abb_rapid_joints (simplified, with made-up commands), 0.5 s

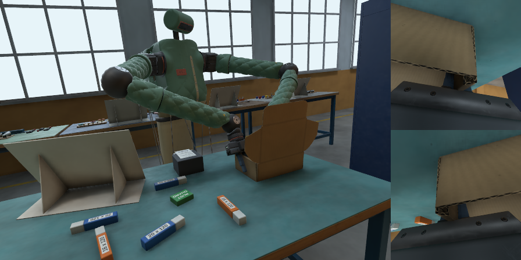R joints 79 35 -113 106 37 -69 103, 760 -121 830, 50 -11 -86, 21 98 0, 9. L joints 75 37 -107 101 39 -54 74, 809 103 831, 51 -11 -85, 21 98 0, 10. Torso joints 789. Base. Camera 1353 -713 1203, -83 51 -22, 54 84 -10
T_ROB_R: MoveAbsJ [78.6,35.2,-113.2,106.4,37.2,-68.5,102.9], v10, fine, tool0;
T_ROB_R: g_MoveTo 9.5;
T_ROB_L: MoveAbsJ [75.0,37.1,-106.8,101.1,38.9,-54.3,74.0], v10, fine, tool0;
T_ROB_L: g_MoveTo 9.5;
Set_torso [788.9];
Set_base [0.0,0.0,0.0];

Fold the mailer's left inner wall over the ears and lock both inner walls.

T_ROB_R: MoveAbsJ [77.3,34.5,-113.5,104.7,35.2,-67.6,103.6], v30, fine, tool0;
T_ROB_R: g_MoveTo 28.1;
T_ROB_L: MoveAbsJ [73.8,36.6,-107.1,99.5,37.2,-53.2,74.5], v30, fine, tool0;
T_ROB_L: g_MoveTo 28.1;
Set_torso [785.6];
Set_base [0.1,0.1,0.0];
